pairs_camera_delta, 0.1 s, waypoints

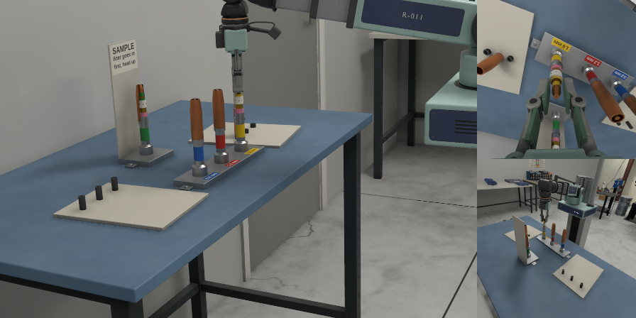R -1 -176 1836, 5 96 29, 1 29 -96, 19. Camera 1388, -5 -95 -29

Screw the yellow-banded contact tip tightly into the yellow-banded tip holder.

position x=-1 y=+0 z=+1 rotation rx=-1.5 ry=-34.8 rz=-10.8
